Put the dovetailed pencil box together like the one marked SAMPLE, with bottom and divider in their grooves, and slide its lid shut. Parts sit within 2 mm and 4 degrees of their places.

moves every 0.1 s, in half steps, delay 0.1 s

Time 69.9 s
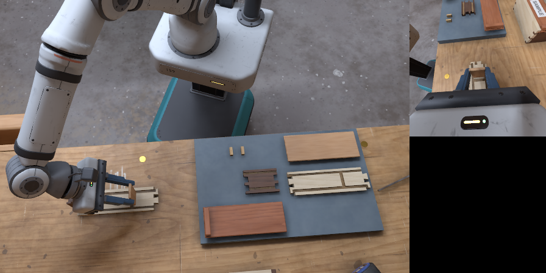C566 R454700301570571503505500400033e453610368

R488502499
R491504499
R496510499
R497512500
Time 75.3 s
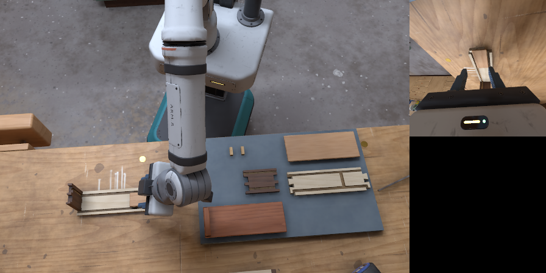C566 R461706302445582514494512401049e490601368

R528508496480480528500
R520506497487486515500
R508504499494492508500
hold
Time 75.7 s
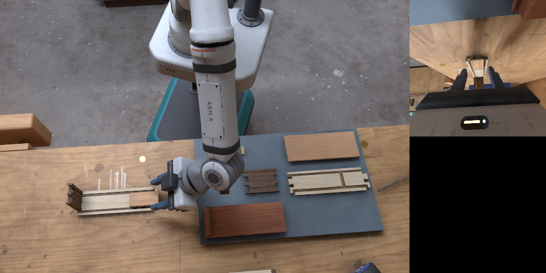C566 R466707301431572496506500400049e498600369

R500500500500500500500
hold
hold
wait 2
R494502501
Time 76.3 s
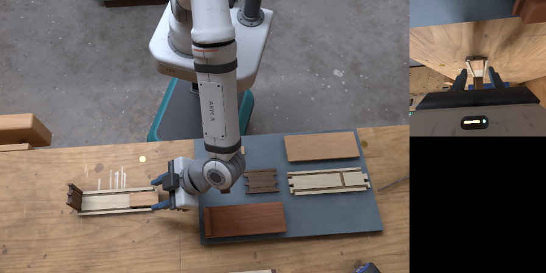C566 R466708301430572495506500400049e498600370

R488508499
R481514499499502502500
R478518499
R480516500500502503500
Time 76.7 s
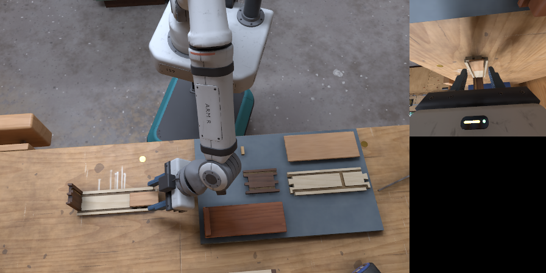C566 R463709301430571495506499400049e497601368

R486512499
hold
R497500500
hold
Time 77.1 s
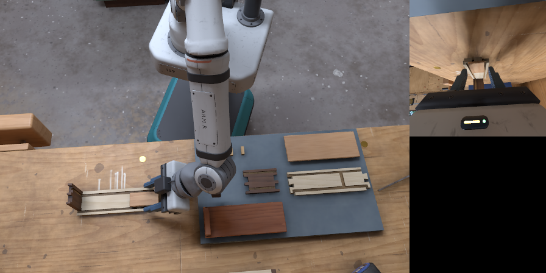C566 R461712301429570496505500400049e496603366

hold
R500502500
R500506500
R500510500
R500512500
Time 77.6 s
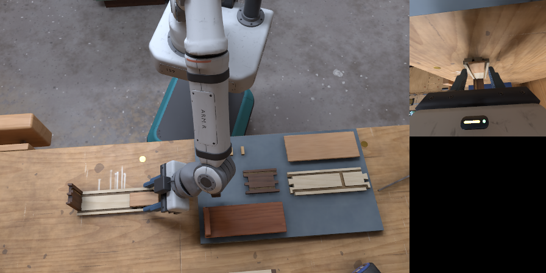C566 R461712301429570496505500400049e496603366

R500512500
R500510500
R500500500
hold
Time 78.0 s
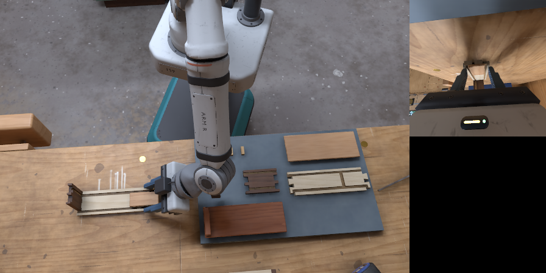C566 R461713301429570496505500400049e496604365

hold
hold
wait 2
R500500500500500500460
R500500500500500500460
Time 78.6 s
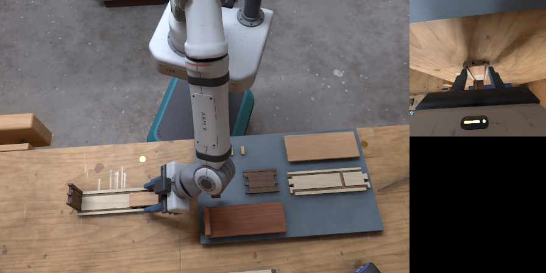C566 R461713301429570496505500400049e496603365

R500500500500500500460
R500500500500500500460
R500500500500500500490
R500500500500500500490
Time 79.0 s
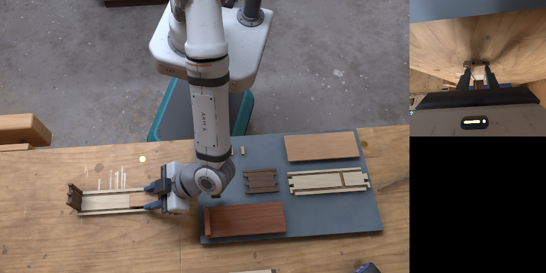C566 R461713301429570496505500400034e496604365

R500500500500500500490
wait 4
R500492500
R499482502501502496500
R498468503504508491500
R495460504512512484500
